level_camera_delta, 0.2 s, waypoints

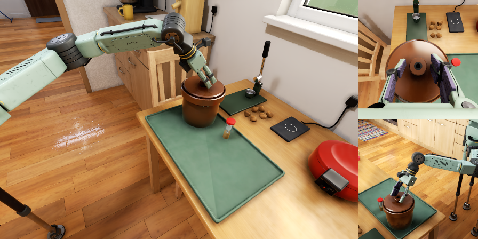R 125 353 641, 54 78 31, 49 0 -87, 58. Camera 569, 4 67 74, 100 -6 0

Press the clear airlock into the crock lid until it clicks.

R500501500
